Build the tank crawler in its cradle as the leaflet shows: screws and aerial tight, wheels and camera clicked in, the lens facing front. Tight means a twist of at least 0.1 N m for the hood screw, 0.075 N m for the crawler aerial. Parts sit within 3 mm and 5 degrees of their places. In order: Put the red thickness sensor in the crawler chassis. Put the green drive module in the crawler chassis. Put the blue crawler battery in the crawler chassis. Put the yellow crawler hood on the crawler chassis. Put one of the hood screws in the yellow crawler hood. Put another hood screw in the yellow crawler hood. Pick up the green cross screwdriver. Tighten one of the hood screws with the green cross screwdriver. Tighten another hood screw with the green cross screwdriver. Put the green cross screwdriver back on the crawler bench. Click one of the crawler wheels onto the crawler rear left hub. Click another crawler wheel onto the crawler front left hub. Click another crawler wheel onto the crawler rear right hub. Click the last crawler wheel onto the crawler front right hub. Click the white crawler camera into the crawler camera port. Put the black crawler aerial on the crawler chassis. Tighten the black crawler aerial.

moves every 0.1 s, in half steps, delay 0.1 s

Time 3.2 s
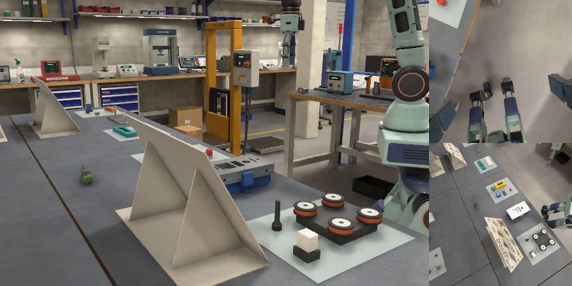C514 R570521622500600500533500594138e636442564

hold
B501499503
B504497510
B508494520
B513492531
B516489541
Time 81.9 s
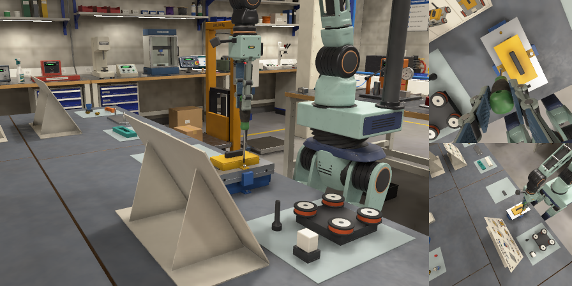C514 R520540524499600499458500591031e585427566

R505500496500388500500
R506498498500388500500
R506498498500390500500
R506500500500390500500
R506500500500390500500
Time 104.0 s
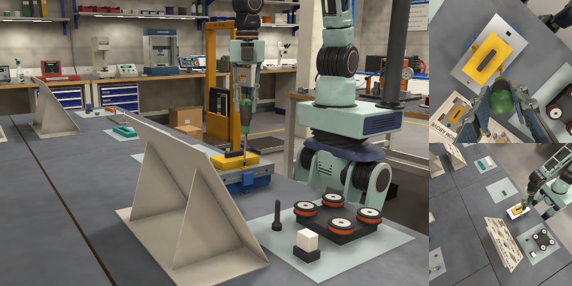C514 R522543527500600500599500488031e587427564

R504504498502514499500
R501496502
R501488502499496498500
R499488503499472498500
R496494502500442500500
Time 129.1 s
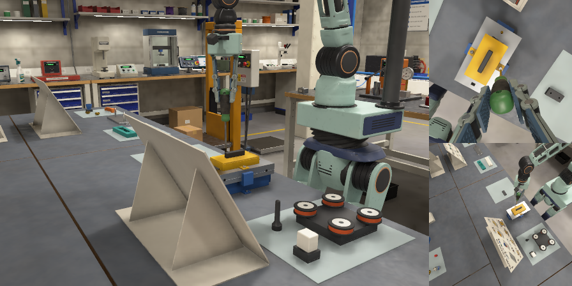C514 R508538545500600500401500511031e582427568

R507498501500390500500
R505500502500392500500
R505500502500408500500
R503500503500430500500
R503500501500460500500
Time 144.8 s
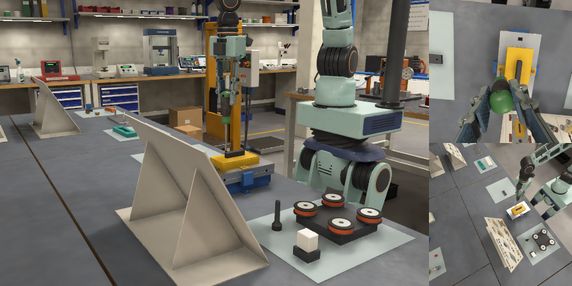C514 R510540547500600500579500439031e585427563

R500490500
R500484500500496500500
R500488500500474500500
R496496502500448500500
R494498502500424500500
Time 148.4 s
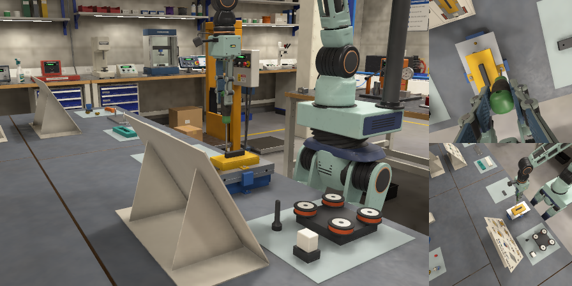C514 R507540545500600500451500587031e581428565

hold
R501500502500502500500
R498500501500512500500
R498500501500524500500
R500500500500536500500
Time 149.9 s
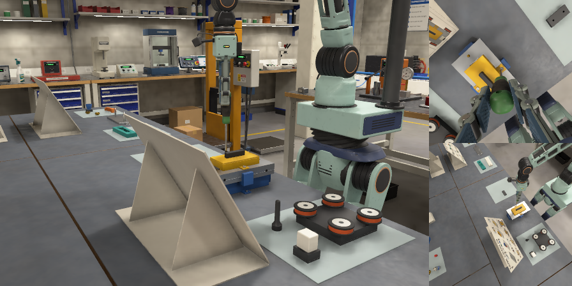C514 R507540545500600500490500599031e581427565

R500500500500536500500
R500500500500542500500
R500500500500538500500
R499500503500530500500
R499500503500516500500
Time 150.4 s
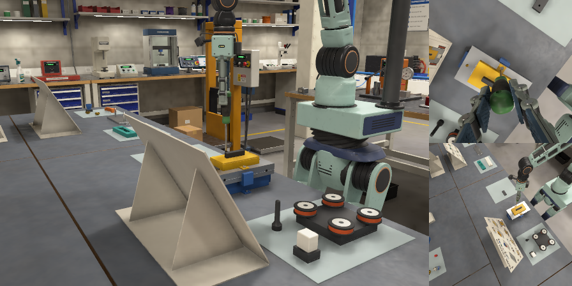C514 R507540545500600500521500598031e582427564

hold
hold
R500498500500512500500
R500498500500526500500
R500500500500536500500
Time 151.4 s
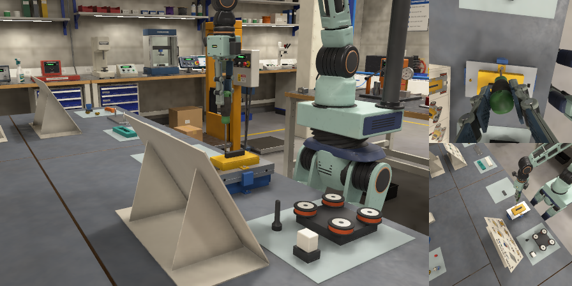C514 R507540546500600500562500578031e582427564

hold
R500500500500500500500
R500500500500502500500
R501500502500512500500
R501498502500524500500
R500498500500536500500
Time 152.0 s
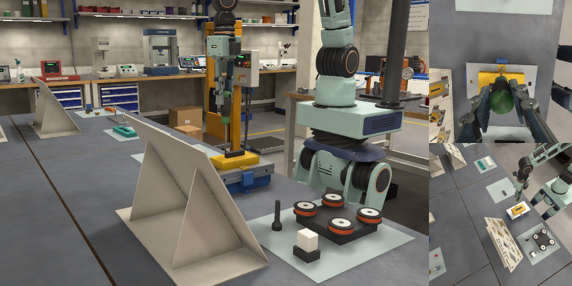C514 R507540546500600500567500575031e582427564

R500500500500542500500
R500500500500538500500
R501500502500530500500
R501500502500516500500
R500500500500506500500
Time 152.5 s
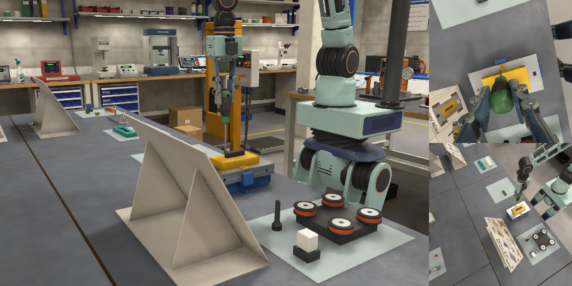C514 R507540546500600500588500548031e582427564

hold
hold
R502498499500512500500e503500492
R503498501500524500500
R503500501500534500500
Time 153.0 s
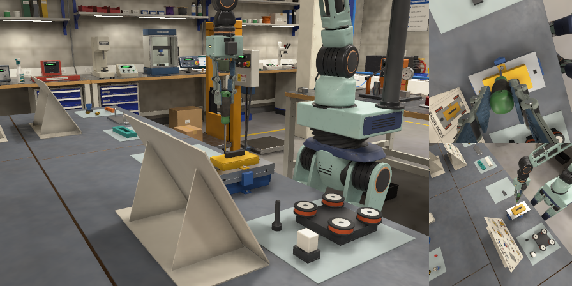C514 R508540546500600500591500542031e583427563

R501500502500542500500
R500500500500540500500
R500500500500530500500
R500498500500516500500
hold
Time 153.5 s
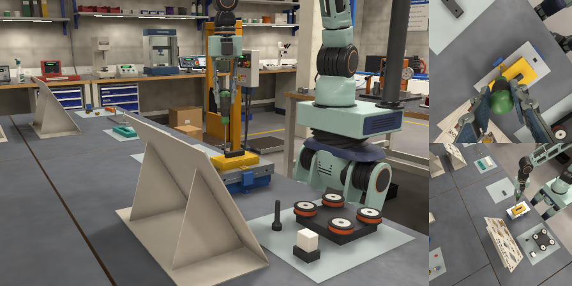C514 R508540546500600500599500510031e583427562

hold
hold
R500500500500512500500
R500500500500526500500
R502500499500536500500
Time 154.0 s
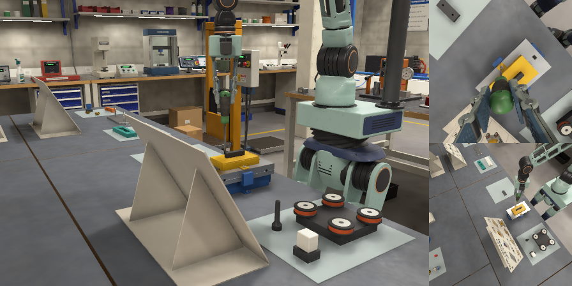C514 R508540546500600500600500502031e583427562

R502500499500542500500
R502500499500538500500
R500500500500530500500
R501500502500516500500
hold
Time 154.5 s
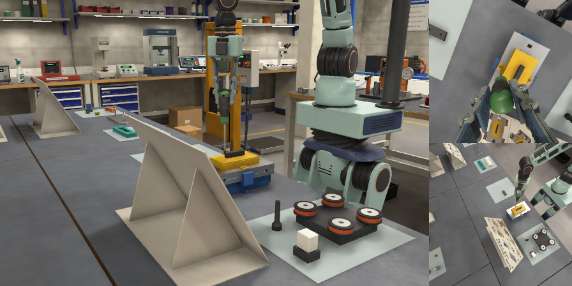C514 R508540546500600500595500469031e583427562

R500498500
hold
hold
hold
R500500500500512500500
R500500500500526500500
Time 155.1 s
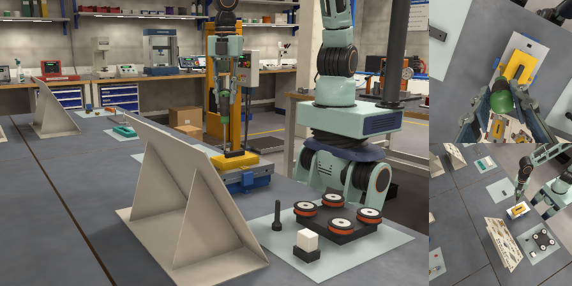C514 R508540546500600500595500469031e583427562

R502500499500538500500
R502500499500542500500
R502498499500538500500
R500498500500530500500
R500500500500516500500
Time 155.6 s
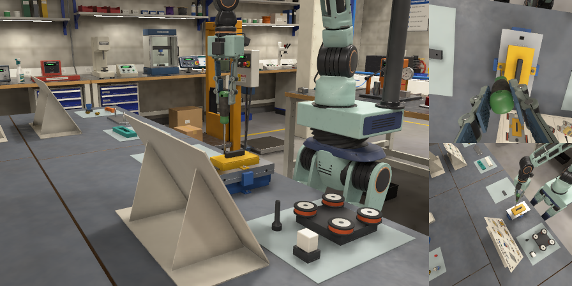C514 R509540546500600500580500440031e584427561

hold
hold
hold
R500490500
R500482500500496500500
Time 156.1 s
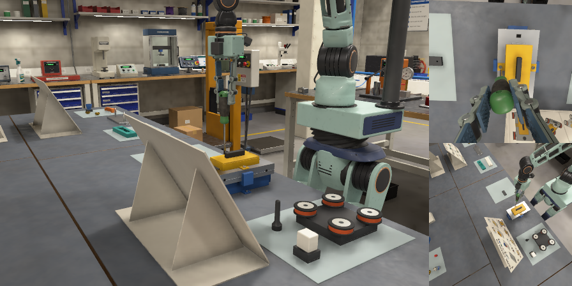C514 R509540546500600500575500434031e584427561

R500486500500474500500
R500496500500448500500
R498500501500424500500
R496500502500408500500
R498500501500400500500
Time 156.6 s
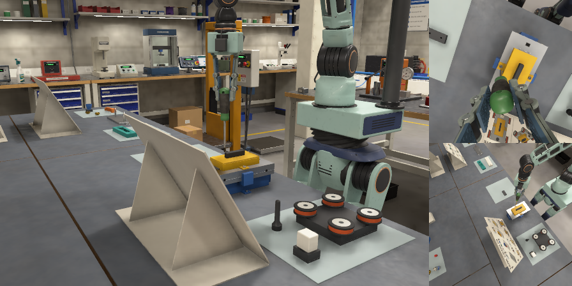C514 R508538546500600500597500475031e584427563

R497500499500400500500
R497500499500400500500
R497500499500398500500
R497500497500398500500
R497498497500400500500
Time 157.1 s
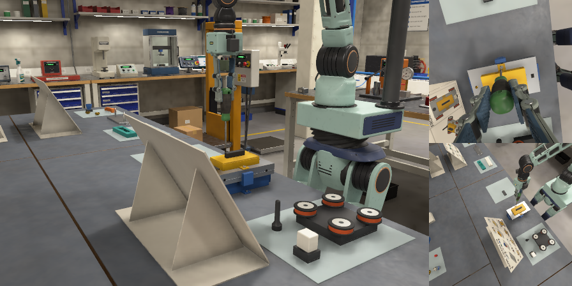C514 R507538546500600500576500565031e583427564

R499498498500398500500
R501500497499400498500
R501500497499400498500
R500500496500398500500
R501500497500398500500
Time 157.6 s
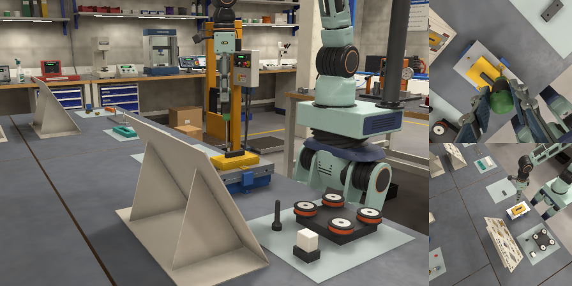C514 R507538545500600500489500599031e582427565

R502500499500402500500
R501498497498416501500
R501498497500436500500
R502500499500464500500
R500500500500488500500
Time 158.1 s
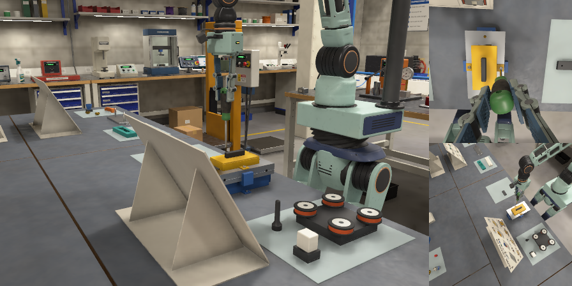C514 R508538545500600500423500564031e583427566

hold
hold
R500506500
R499510503500498500500
R499512503
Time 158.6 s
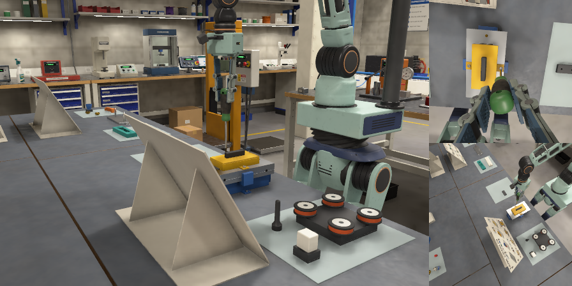C514 R508538545500600500421500562031e582427566

R500512500500502500500
R500508500500514500500
R500502500500528500500
R501498502500540500500
R499498503500548500500
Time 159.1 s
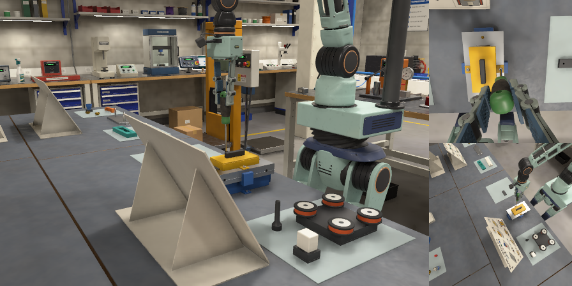C514 R507540545500600500431500572031e581427565

R499500503500544500500
R500500500500534500500
R500500500500518500500
hold
hold
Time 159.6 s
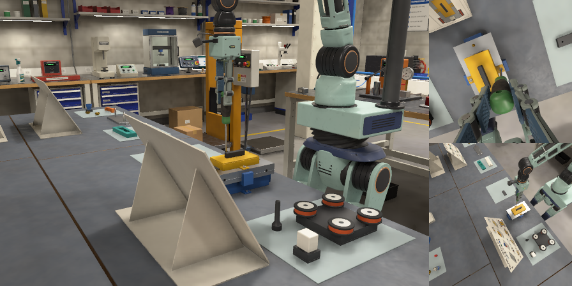C514 R507540545500600500456500590031e581427565

hold
hold
R500500500500512500500
R500500500500526500500
R501500502500536500500
R499500503500542500500
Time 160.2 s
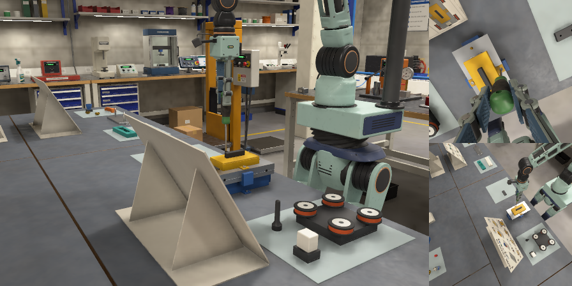C514 R507540545500600500468500595031e581427565

R499498503500538500500
R500498500500530500500
R500500500500516500500
hold
hold
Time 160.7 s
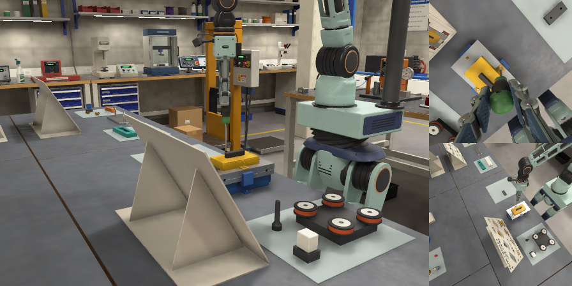C514 R507540546500600500494500600031e581427564

hold
R500498500500512500500
R501498502500526500500
R501500502500536500500
R501500502500542500500
R501500502500538500500
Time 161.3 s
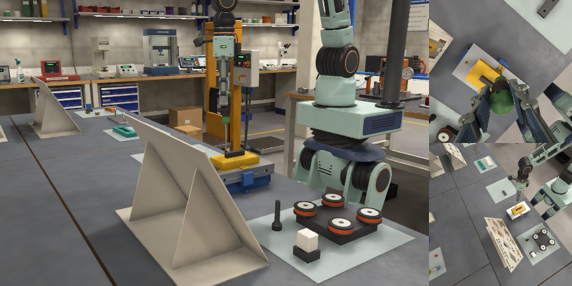C514 R507540546500600500511500599031e582427564

R503500501500530500500
R502500499500516500500
R500498500500504500500
hold
hold
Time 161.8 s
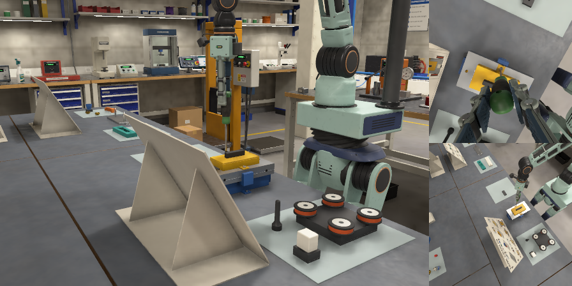C514 R507540546500600500534500594031e582427564

R500500500500512500500
R500500500500526500500
R500500500500536500500
R503500501500542500500
R503500501500538500500e503502492
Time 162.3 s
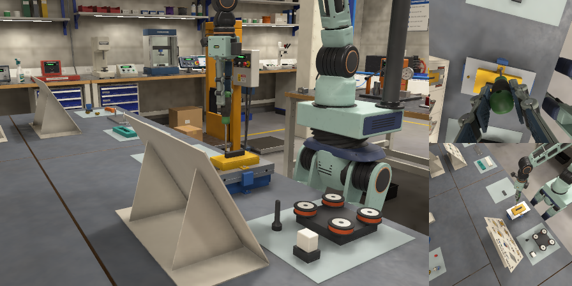C514 R507540546500600500553500585031e582427564

R501500502500530500500
R500500500500516500500
hold
R500498500
R500498500500500500500
R500498500500502500500
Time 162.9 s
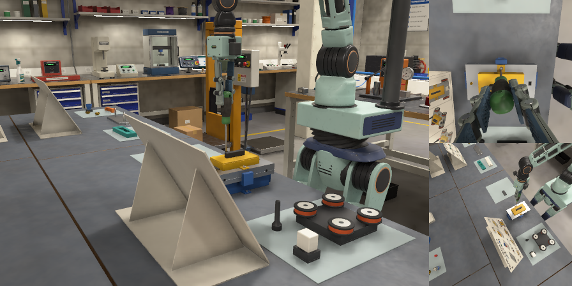C514 R508540547500600500567500574031e583428563

R500500500500512500500
R501500502500524500500
R501500502500536500500
R503500501500542500500
R502500499500538500500
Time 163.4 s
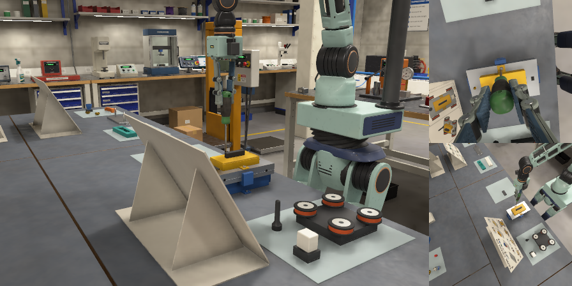C514 R508540547500600500582500558031e583428563

R502498499500530500500
R500498500500516500500
hold
hold
R500500500500512500500
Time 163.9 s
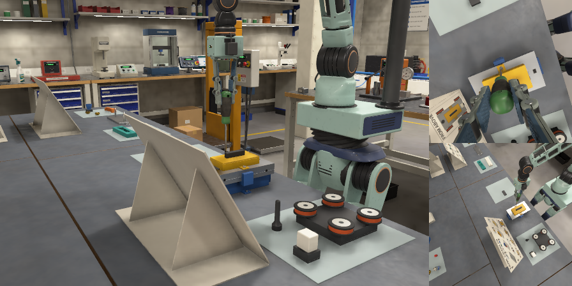C514 R508540547500600500591500542031e583428563

R503500501500526500500
R503500501500536500500
R502500499500542500500
R502500499500538500500
R500500500500530500500
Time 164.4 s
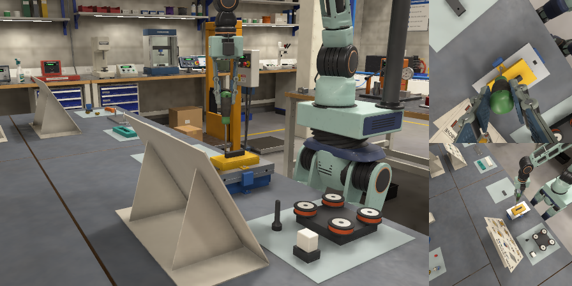C514 R508540547500600500599500513031e583427562

R500498500500516500500
R500498500500506500500
hold
R500500500
R500500500500502500500
R502500499500512500500
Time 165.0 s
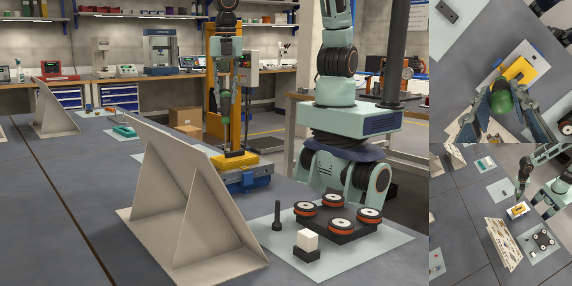C514 R508540547500600500600500503031e584427562

R502500499500524500500
R502500499500534500500
R502500499500542500500
R502500499500538500500
R502498499500530500500
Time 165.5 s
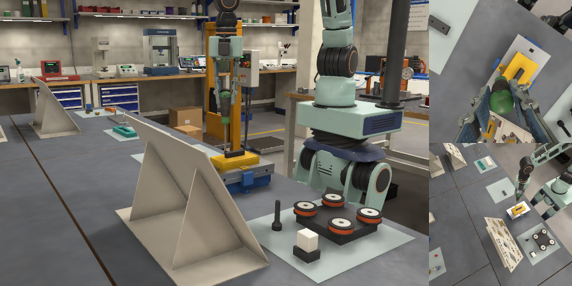C514 R509540547500600500597500477031e584427562

R500498500500516500500
hold
hold
R502498506
R503498507500496500500
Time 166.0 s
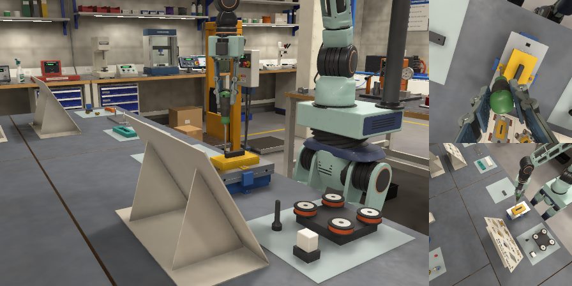C514 R509540547500600500593500464031e584427562

R500498506500474500500
R499498503502446499500
R496498500502420499500
R494500500499402498500
R494500500499394498500
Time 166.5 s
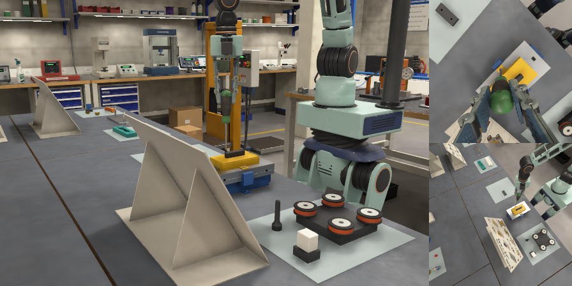C514 R509540548500600501599500511031e584427563

R493500499498394501500
R495500498498394501500
R497500497500392500500
R496500495500394500500
R498500494500394500500
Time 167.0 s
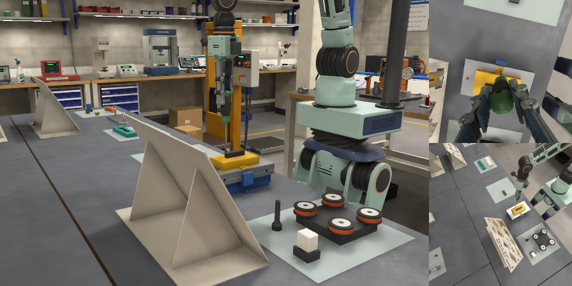C514 R507540547500600500542500591031e582428564

R500498494500392500500
R500498494500394500500
R500500496500394500500
R502500495500392500500
R504500494500392500500
